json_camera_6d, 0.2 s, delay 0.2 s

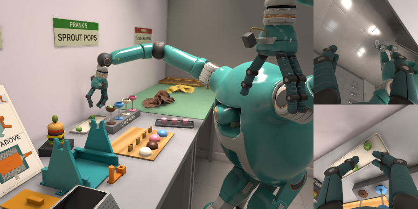R -315 0 1309, -26 93 26, 67 -2 74, 31, tips 0 -24 145, 12 24 147, -12 23 146. L 239 -17 547, -3 97 26, -35 -25 90, 126, tips 0 75 145, 12 -74 147, -12 -74 147. Base. Camera 1283, 3 -97 -26
{"right": {"position": [-0.315, 0.000, 1.309], "rotation": [-0.694, -0.368, 0.619, 0.672, -0.021, 0.741], "gripper": 0.031, "thumb": [0.000, -0.024, 0.145], "index": [0.012, 0.024, 0.147], "middle": [-0.012, 0.023, 0.146]}, "left": {"position": [0.239, -0.017, 0.547], "rotation": [-0.936, 0.064, -0.345, -0.350, -0.249, 0.903], "gripper": 0.126, "thumb": [0.000, 0.075, 0.145], "index": [0.012, -0.074, 0.147], "middle": [-0.012, -0.074, 0.147]}, "base": [0.000, 0.000, 0.000]}

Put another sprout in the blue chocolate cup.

{"right": {"position": [-0.322, 0.005, 1.318], "rotation": [-0.691, -0.378, 0.617, 0.670, -0.013, 0.742], "gripper": 0.030, "thumb": [0.000, -0.024, 0.145], "index": [0.012, 0.024, 0.147], "middle": [-0.012, 0.023, 0.146]}, "left": {"position": [0.239, -0.017, 0.546], "rotation": [-0.936, 0.064, -0.345, -0.350, -0.249, 0.903], "gripper": 0.126, "thumb": [0.000, 0.075, 0.145], "index": [0.012, -0.074, 0.147], "middle": [-0.012, -0.074, 0.147]}, "base": [0.000, 0.000, 0.000]}
